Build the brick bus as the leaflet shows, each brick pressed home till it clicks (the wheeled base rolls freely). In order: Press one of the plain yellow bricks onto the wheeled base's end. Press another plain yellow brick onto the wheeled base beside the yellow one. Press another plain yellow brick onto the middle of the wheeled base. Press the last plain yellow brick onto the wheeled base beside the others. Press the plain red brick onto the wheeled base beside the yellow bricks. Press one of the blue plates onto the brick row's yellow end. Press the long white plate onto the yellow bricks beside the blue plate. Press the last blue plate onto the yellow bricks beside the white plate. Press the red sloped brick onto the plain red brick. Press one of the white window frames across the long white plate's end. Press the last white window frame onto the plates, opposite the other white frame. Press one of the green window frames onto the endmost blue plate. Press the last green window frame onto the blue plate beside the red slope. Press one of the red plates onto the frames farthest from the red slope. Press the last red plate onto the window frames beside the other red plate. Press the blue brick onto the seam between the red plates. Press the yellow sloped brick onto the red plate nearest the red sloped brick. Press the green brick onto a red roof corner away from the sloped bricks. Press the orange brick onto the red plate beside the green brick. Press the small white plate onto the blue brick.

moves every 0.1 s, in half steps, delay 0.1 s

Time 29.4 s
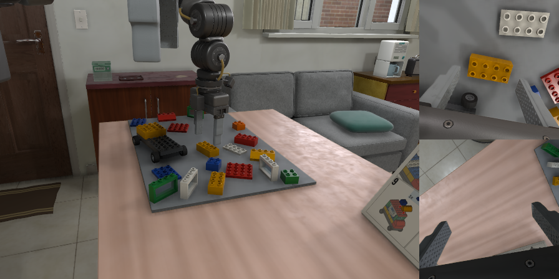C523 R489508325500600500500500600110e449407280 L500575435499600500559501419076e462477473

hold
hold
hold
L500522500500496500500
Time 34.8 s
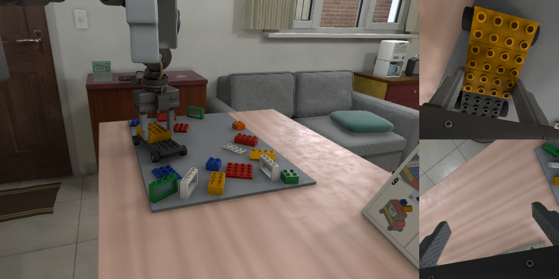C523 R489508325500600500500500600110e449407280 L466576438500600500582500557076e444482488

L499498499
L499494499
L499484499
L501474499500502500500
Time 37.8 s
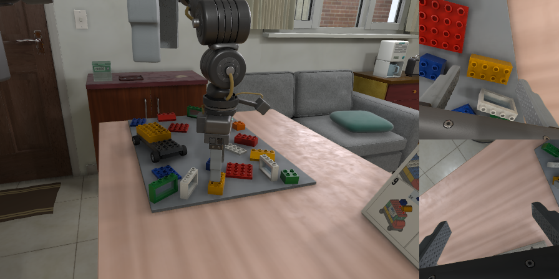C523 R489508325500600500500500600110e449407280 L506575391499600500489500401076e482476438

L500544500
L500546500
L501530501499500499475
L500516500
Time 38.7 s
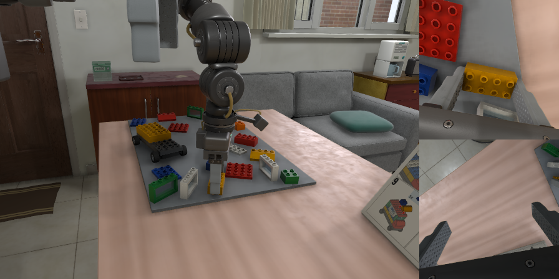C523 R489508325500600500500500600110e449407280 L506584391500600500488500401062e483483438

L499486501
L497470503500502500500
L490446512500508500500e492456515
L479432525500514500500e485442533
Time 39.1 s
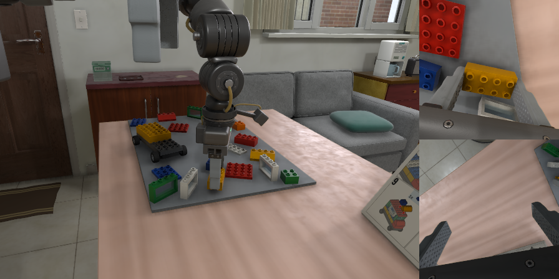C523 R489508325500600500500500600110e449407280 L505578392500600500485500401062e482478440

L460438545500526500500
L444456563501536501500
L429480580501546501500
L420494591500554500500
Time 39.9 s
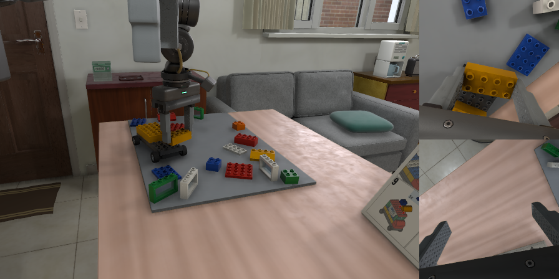C523 R489508325500600500500500600110e449407280 L476569425500600500426500432062e461469473

L453500552501532501500
L469500534501522501500
L484502518501512501500
L494504505500504500500
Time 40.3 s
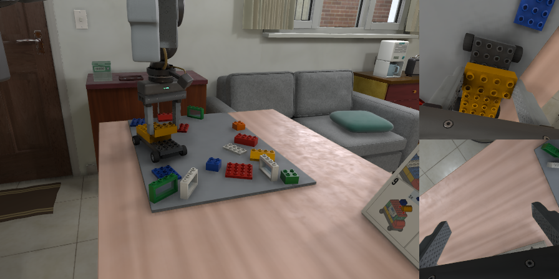C523 R489508325500600500500500600110e449407280 L470569431500600500418500443062e453470481

hold
L500500500
hold
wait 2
L503510497
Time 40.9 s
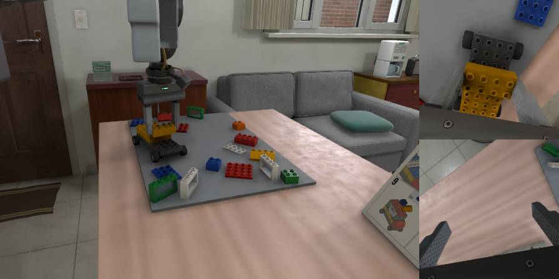C523 R489508325500600500500500600110e449407280 L470569431500600500418500443062e452470481

L504520499e506522497
L501526499e503528503
L499526501e501528501
L499518501e498520504
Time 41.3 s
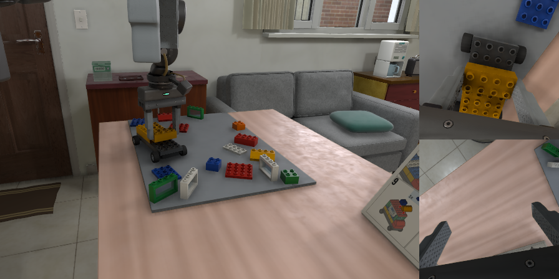C523 R489508325500600500500500600110e449407280 L470574431500600500418500443062e453475481

L499510501
L499506501
L501504501
L501510501
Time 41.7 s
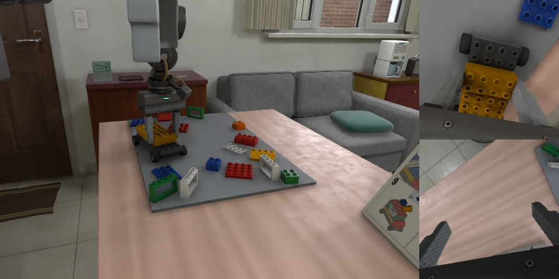C523 R489508325500600500500500600110e449407280 L470575431500600500418500443062e453476481

L500516503
L500522506501500501500
L500528506
hold
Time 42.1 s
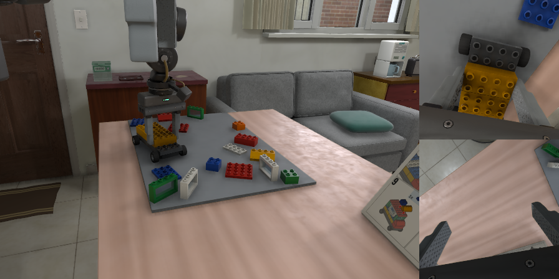C523 R489508324500600500500500600110e449407280 L470576431500600500418500443062e453477481

L500524506
hold
hold
L500512503
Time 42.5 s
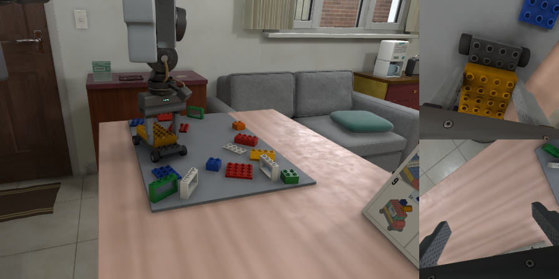C523 R489508324500600500500500600110e449407280 L470576431500600500418500443062e453477481

L500504503500500500514
L500502500
hold
hold
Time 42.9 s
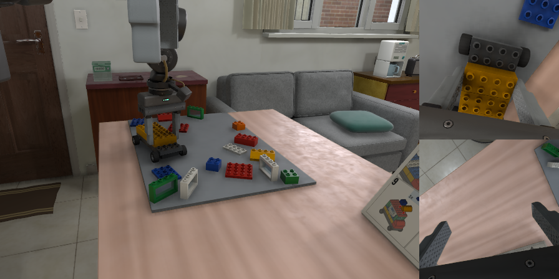C523 R489508325500600500500500600110e449407280 L470576431500600500418500443076e453477481

L500496500
L500486500
L500474500500498500500
L504468502500494500500
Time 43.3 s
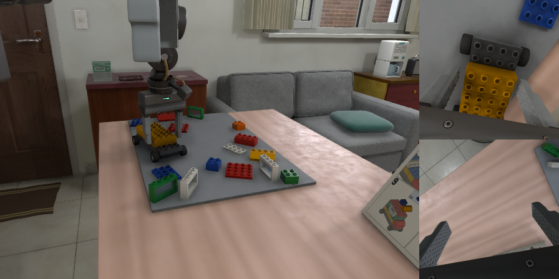C523 R489508325500600500500500600110e449407280 L471573431500600500418500442076e453476482

L513468505500486500500
L526480511500472500500
L542492516500458500500
L554500520500444500500e506494495
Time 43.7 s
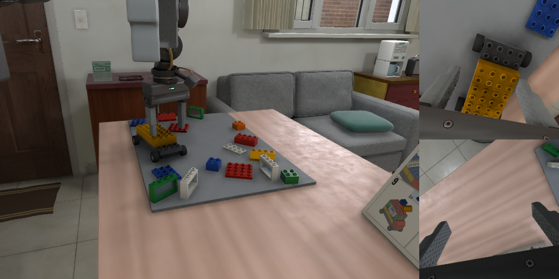C523 R489508325500600500500500600110e449407280 L477569434500600500434500425076e452473482

L564500525500434500500
L573500528500426500500
L574500530500424500500
L573500528500424500500
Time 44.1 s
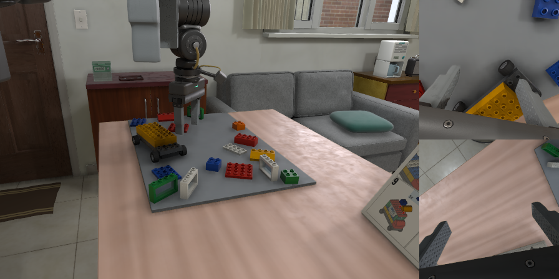C523 R489508325500600500500500600110e449407280 L490569439500600500473500404076e454473480

L574500530501422499500
L575502528501422499500e528504474
L574506530500424500500
L573510528500424500500
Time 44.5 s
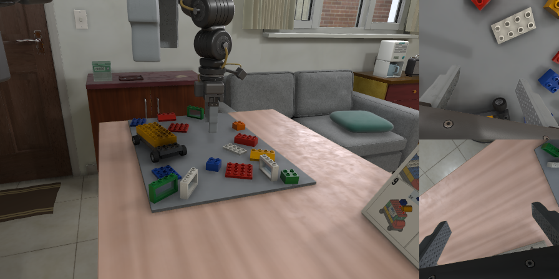C523 R489508325500600500500500600110e449407280 L505570445499600500529500404076e459475475

L573514528501424499500
L573516528501426499500
L570518528501428499500
L560516523501438499500
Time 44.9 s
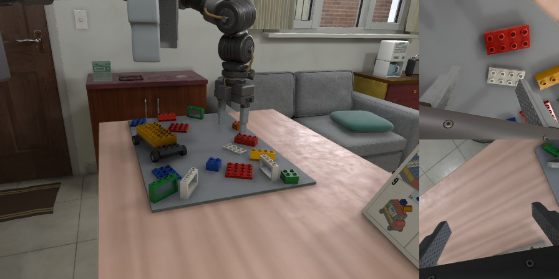C523 R489508325500600500500500600110e449407280 L521574452500600500578500437076e467480468

L547514519501450499500
L532510514500466500500
L521506508500480500500
L510502502501490499500
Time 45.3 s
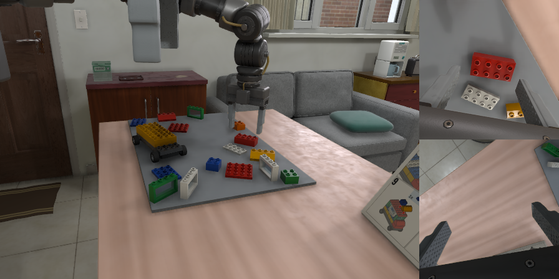C523 R489508325500600500500500600110e449407280 L527575454499600500589500455076e471484461

hold
hold
hold
L500522503
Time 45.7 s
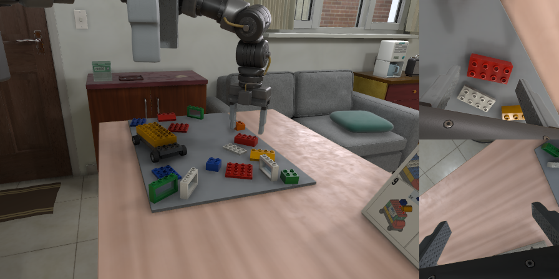C523 R489508325500600500500500600110e449407280 L528575454500600500590500456076e471484461

L500542503
L499546501
L500532500500500500475
L500514500
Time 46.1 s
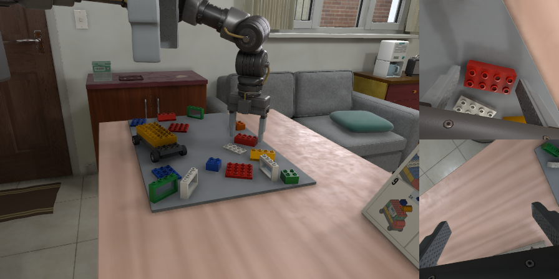C523 R489508325500600500500500600110e449407280 L528584455500600500590500456068e472489460

L500504500
hold
L497498500
L494486497500498500500
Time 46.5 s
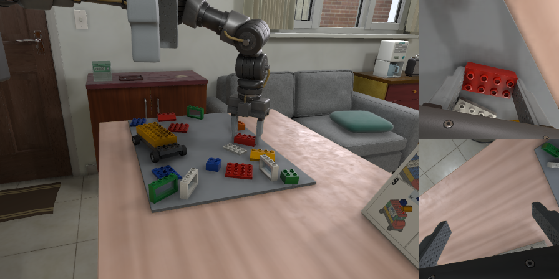C523 R489508325500600500500500600110e449407280 L528584455500600500590500456062e472489460

L488470492500492500500
L471446483500482500500e478462535
L450428473500472500500e466450551
L426432459500458500500e457448554
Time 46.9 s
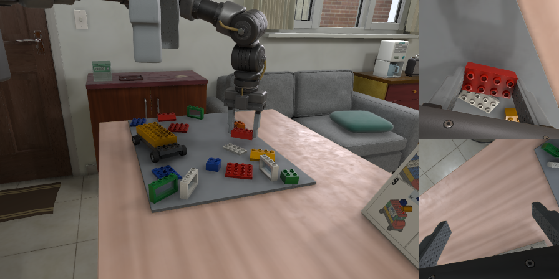C523 R489508325500600500500500600110e449407280 L521572450501600501596499471062e468482467

L406450448499448501500e456450549
L392474439497440503500e457466545
L386492436497436503500e465488536
L386500436500434503500e475490526
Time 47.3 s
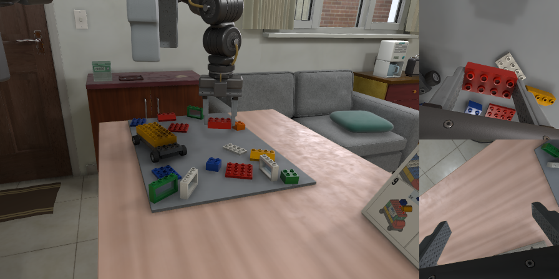C523 R489508325500600500500500600110e449407280 L499567438501600500599499513062e459475476

L386500436500434503500e485492514
L395500442499442501500e491500505
L411502452499450501500e497504503
L435500465499462501500
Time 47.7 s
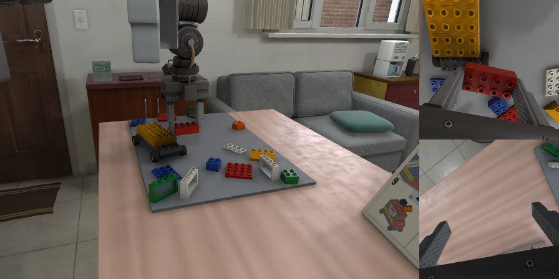C523 R489508325500600500500500600110e449407280 L479567427501600500587499550062e457475478

L456502476500474503500
L476508486500486503500
L492512494
hold
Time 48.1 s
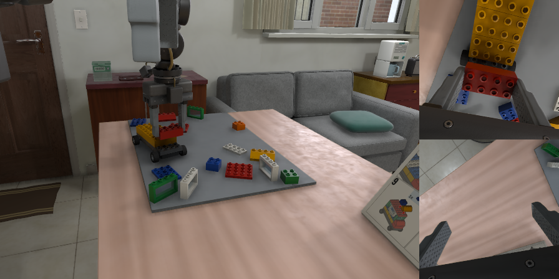C523 R489508325500600500500500600110e449407280 L475569425499600500582500557062e458476477

L499504499
hold
hold
hold
L500510500
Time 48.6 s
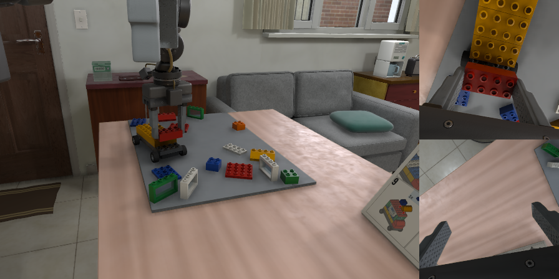C523 R489508325500600500500500600110e449407280 L475569425499600500582500557062e458476477

L499520501
L499526501
L500524503
L500518503
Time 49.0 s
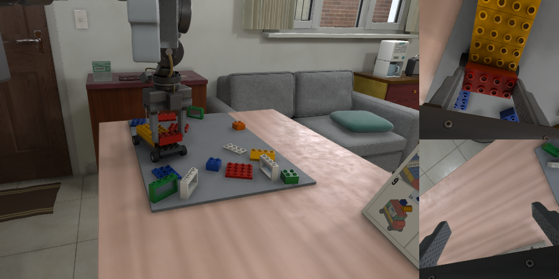C523 R489508325500600500500500600110e449407280 L475573425499600500582501557062e458479477

L499510501
L497504500
L497504500
L499510501
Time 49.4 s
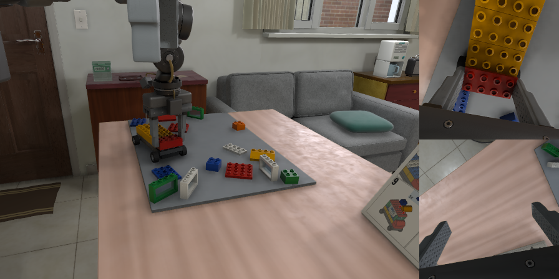C523 R489508325500600500500500600110e449407280 L475575425499600500582500557062e458480477

L499516501
L500522503
L498528504
hold
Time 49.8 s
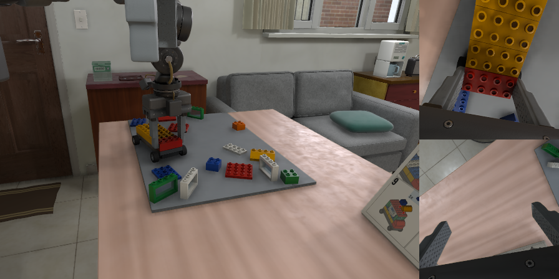C523 R489508324500600500500500600110e449407280 L475576425500600500582500557062e458481477

L498524504
hold
hold
L499512501
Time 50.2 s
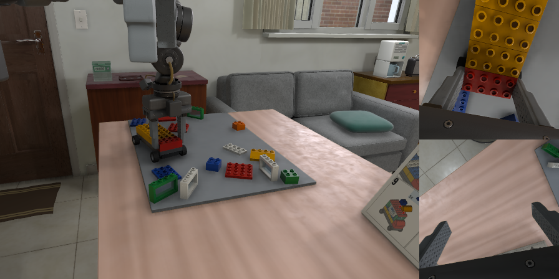C523 R489508324500600500500500600110e449407280 L475576425500600500582500557062e458481477

L500504500500500500514
L499502499
L499500499
hold
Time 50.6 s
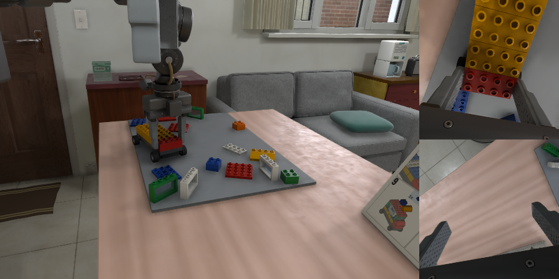C523 R489508325500600500500500600110e449407280 L475576425500600500582500557076e458481477

L499496499
L501486499500502500500
L501474499500506500500
L502462493500514500500
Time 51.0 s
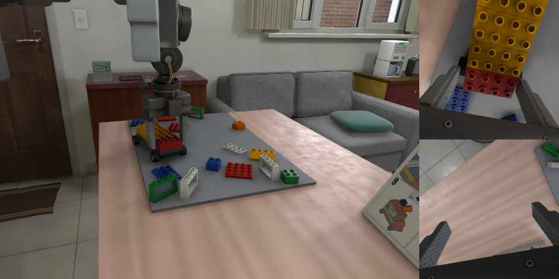C523 R489508325500600500500500600110e449407280 L475573425500600500583500556076e458480477

L501456486500526500500e506466492
L502468476500542500500e515472484
L501486469500556500500e522484477
L501500466500566500500
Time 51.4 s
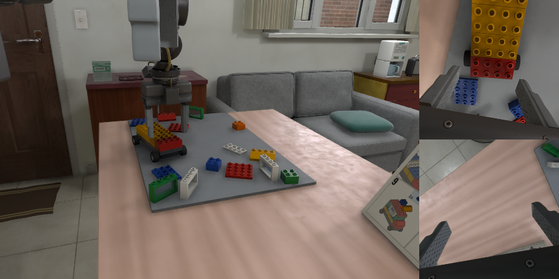C523 R489508325500600500500500600110e449407280 L475567421500600500595500531076e461475474

L504500463500572500500
L503502462500576500500
L503500459500578500500
L501500460500578500500
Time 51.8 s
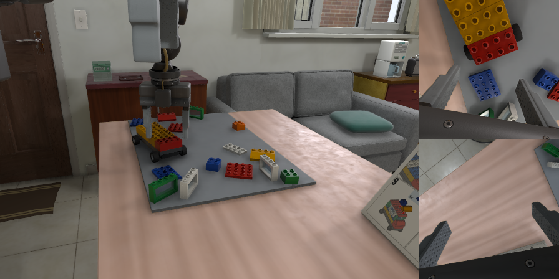C523 R489508325500600500500500600110e449407280 L476567414500600500599500484076e467475467

L501500460500576500500e527492464
L503504462500572500500
L504512466500566500500
L501532472500556500500
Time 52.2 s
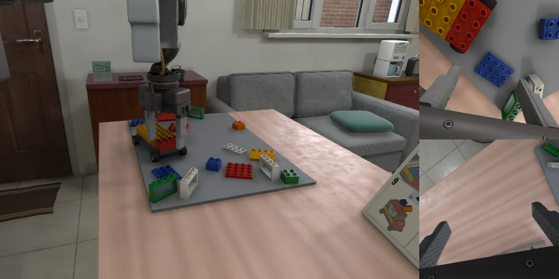C523 R489508325500600500500500600110e449407280 L476568405500600500573500432076e472475460

L499550479500544500500
L499550487500528500500
L502538493500514500500
L500520497
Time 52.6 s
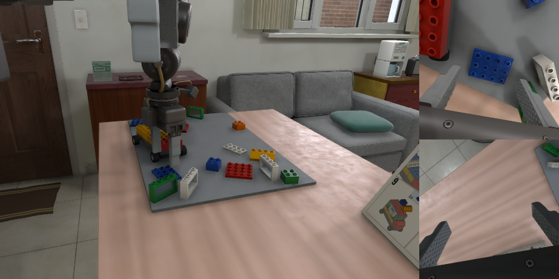C523 R489508325500600500500500600110e449407280 L476577402500600501557501418076e475482456

L499506499
hold
hold
L500500500
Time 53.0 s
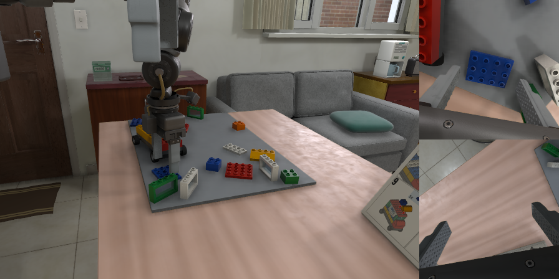C523 R489508325500600500500500600110e449407280 L476578402500600501556501417076e475483456

L501510501
L500528503500502500500
L500536503
L501532501
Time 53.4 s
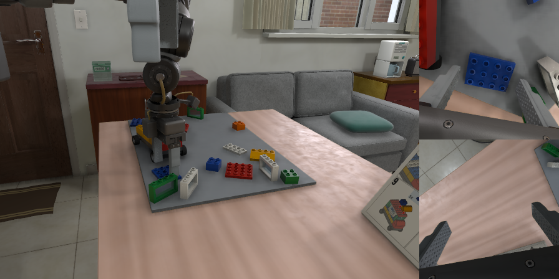C523 R489508325500600500500500600110e449407280 L476583402500600501555501417076e475486456

L501518501499500499475
L500508500
L497502500500500500500
hold
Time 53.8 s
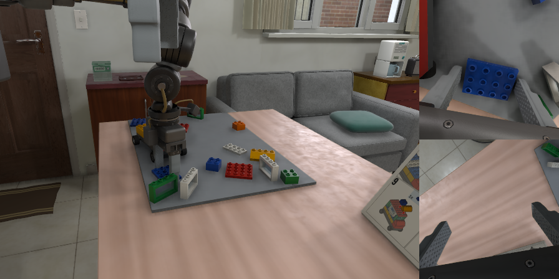C523 R489508325500600500500500600110e449407280 L476586402500600500555500417063e475488456

L500500500
hold
L500492500
L500480500
Re499500501 L500460500500502500500e500462503
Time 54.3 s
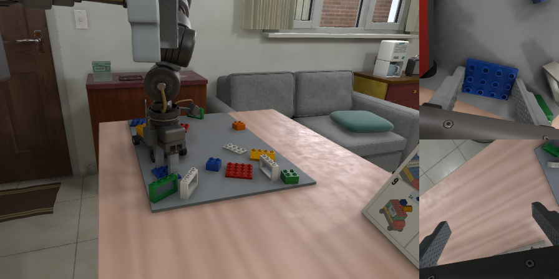C523 R489508325500600500500500600110e449407280 L476584402500600500555500417063e475487456

L499436501
L495428510500510500500
L491442522500522500500
L484464539500536500500
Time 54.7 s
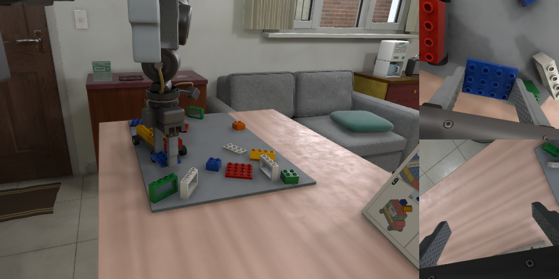C523 R489508324500600500500500600110e449407280 L476571404500600500548500412063e473477459

L478484556501552501500
L473496571501566501500
L467500582500576500500
L466500586500580500500e423500585
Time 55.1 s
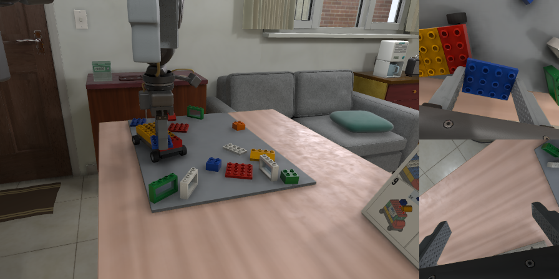C523 R489508325500600500500500600110e449407280 L470569418500600500506500400063e462476473

L464500588500580500500e418500576
L466500586500582500500e410506576
L464500585500582500500e406506569
L467500579500576500500e407508559
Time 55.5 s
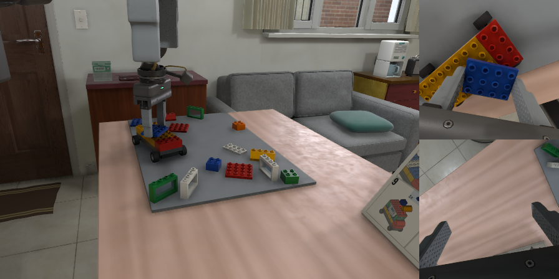C523 R489508325500600500500500600110e449407280 L463569436500600500450500413063e444477488

L472498570501568501500
L477500557501554501500
L486500541500540500500
L491502525501524499500
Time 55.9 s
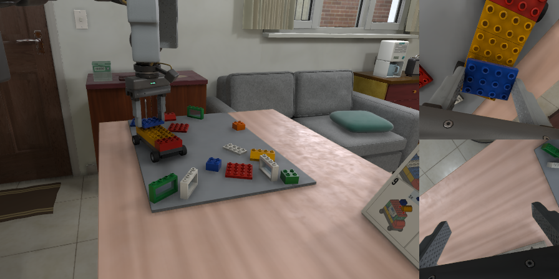C523 R489508325500600500500500600110e449407280 L458569448500600500421499439063e429479496

hold
L499502501500504500500
hold
hold
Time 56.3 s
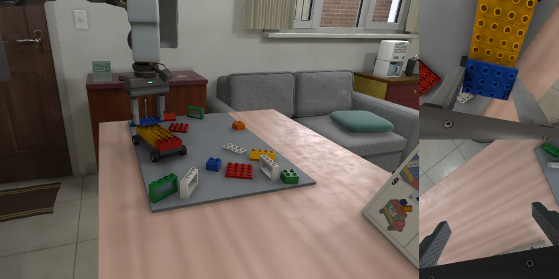C523 R489508325500600500500500600110e449407280 L457570450500600500418500443063e427479497

L500500500
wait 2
L500506500
L499512499500498500500
L500510500
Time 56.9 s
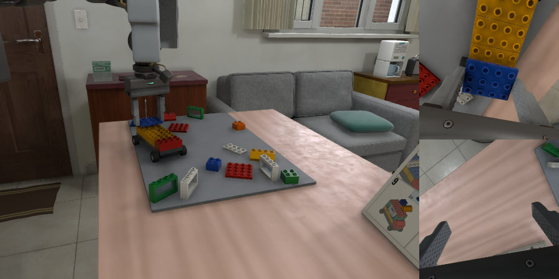C523 R489508325500600500500500600110e449407280 L457571450500600500418500443063e427480497

L500506500
L503504500
L503504500
L500504500
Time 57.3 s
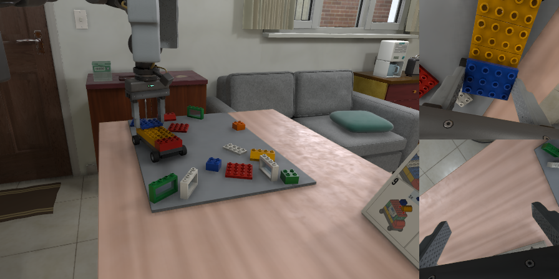C523 R489508325500600500500500600110e449407280 L458572450500600500418500442063e428480497

hold
L499504501
hold
hold
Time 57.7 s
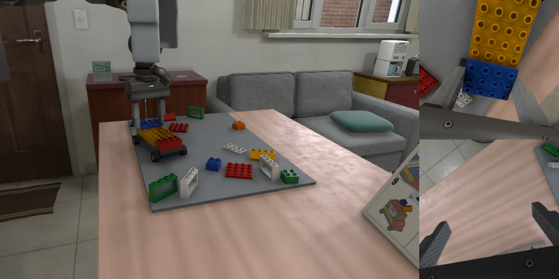C523 R489508325500600500500500600110e449407280 L458572450500600500418500442063e427480497

L500504500
hold
L500500500
hold
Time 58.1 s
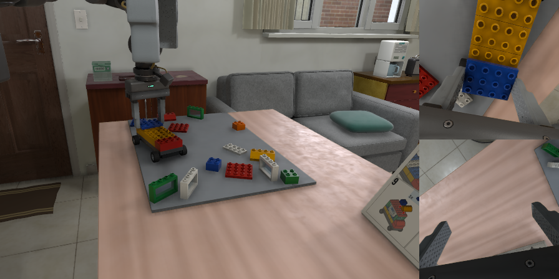C523 R489508325500600500500500600110e449407280 L458572450500600500418500442063e427480497

hold
hold
L500500500500500500510
L500500500500500500509
